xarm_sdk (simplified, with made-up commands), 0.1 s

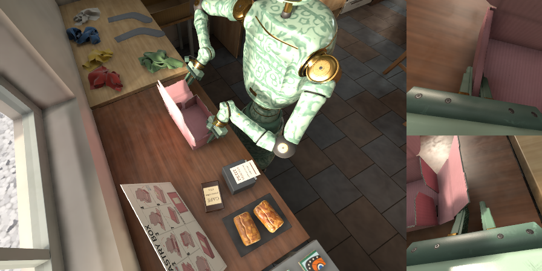R 411 -294 65, 69 -1 -72, -1 -100 0, 24. L 482 81 26, 52 0 -86, 1 -100 1, 9. Base. Camera 737 533 950, -23 -45 -86, -86 50 -4
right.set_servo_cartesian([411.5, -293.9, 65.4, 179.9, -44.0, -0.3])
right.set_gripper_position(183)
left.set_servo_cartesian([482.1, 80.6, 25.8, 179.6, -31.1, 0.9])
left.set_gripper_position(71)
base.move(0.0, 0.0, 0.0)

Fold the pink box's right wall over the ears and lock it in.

right.set_servo_cartesian([411.0, -260.9, 93.9, 180.0, -40.4, -0.5])
right.set_gripper_position(430)
left.set_servo_cartesian([481.3, 79.2, 24.4, 179.4, -31.2, -0.1])
left.set_gripper_position(0)
base.move(0.1, 0.0, 0.0)
